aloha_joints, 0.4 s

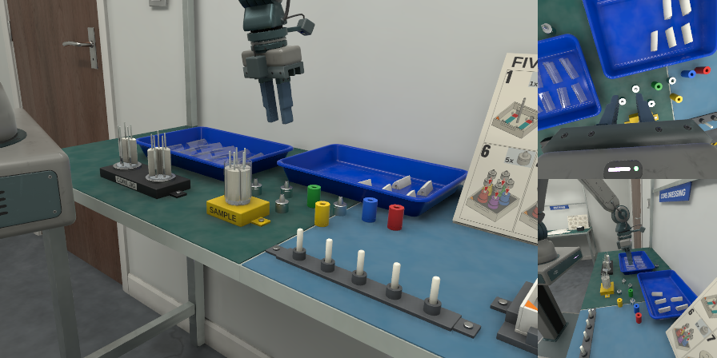R joints 13 33 20 113 -31 30 -157, 560 15 145, 16 -6 -98, 12 -99 8, 30. Torso joints 572. Base. Camera 71 -678 304, 53 79 -31, 83 -56 2
[0.220, 0.575, 0.355, 1.969, -0.546, 0.531, -2.739, 0.27, 0.572, 0.000, 0.000, 0.000]

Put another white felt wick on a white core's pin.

[0.041, 0.706, -0.096, 1.988, -0.716, -0.211, -2.559, 0.27, 0.572, 0.000, 0.000, 0.000]
